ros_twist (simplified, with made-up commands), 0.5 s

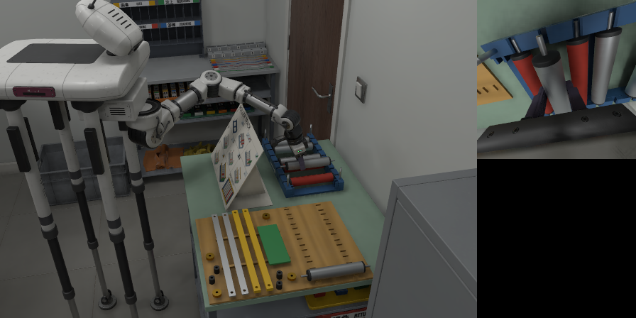R 827 181 92, 24 7 -97, -26 96 1, 37. Base. Camera 705 -1463 1169, -7 84 -54, 100 7 -2

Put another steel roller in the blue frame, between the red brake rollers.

twist: {linear: {x: 0.000, y: 0.002, z: -0.004}, angular: {x: 0.00, y: 0.00, z: 0.00}}
gripper: {position: 0.027}
cmd_vel: {linear: {x: 0.000, y: 0.000}, angular: {z: 0.000}}
